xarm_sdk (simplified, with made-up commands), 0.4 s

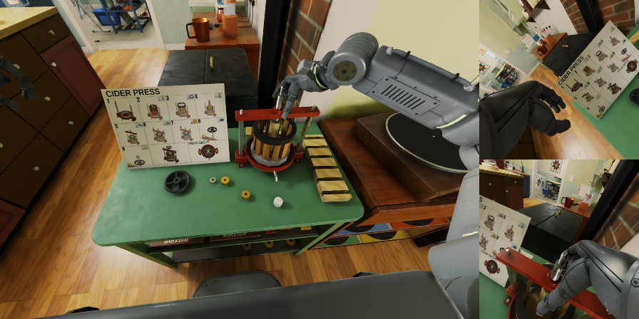R 551 -166 243, -1 41 -91, 100 5 1, 61, tips 13 -11 103, 13 89 104, 5 37 63, -8 34 56, -18 32 51. L 480 398 341, 0 0 -100, -98 20 0, 20, tips 12 -23 105, 20 -55 106, 5 -56 105, -8 -33 56, -18 -33 50. Base. Head -6 52. Camera 128 -7 538, 62 -6 -78, -10 -99 0
right.set_servo_cartesian([550.8, -166.0, 243.1, 179.6, -24.4, 92.8])
right.set_gripper_position(648)
right.move_thumb(12.7, -11.0, 103.1)
right.move_index(12.9, 89.4, 103.7)
right.move_middle(5.1, 36.7, 62.7)
right.move_ring(-8.2, 33.6, 55.9)
right.move_little(-18.2, 32.4, 51.2)
left.set_servo_cartesian([480.4, 398.3, 341.3, -179.8, -0.2, -101.8])
left.set_gripper_position(211)
left.move_thumb(12.5, -22.9, 104.5)
left.move_index(19.8, -55.3, 105.7)
left.move_middle(5.1, -55.8, 105.3)
left.move_ring(-8.5, -33.4, 55.7)
left.move_little(-17.7, -33.1, 49.8)
base.move(0.0, 0.0, 0.0)
head.move(-5.8, 51.5)

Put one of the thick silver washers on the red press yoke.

right.set_servo_cartesian([572.7, -197.3, 243.3, 179.6, -22.1, 94.0])
right.set_gripper_position(424)
right.move_thumb(12.7, 5.8, 94.6)
right.move_index(12.9, 77.3, 100.1)
right.move_middle(5.0, 36.8, 63.3)
right.move_ring(-8.2, 33.6, 55.8)
right.move_little(-18.0, 32.3, 51.1)
left.set_gripper_position(214)
left.move_thumb(12.6, -23.0, 104.5)
left.move_index(19.5, -54.5, 105.7)
left.move_middle(5.1, -55.7, 105.4)
left.move_little(-17.4, -33.1, 50.0)
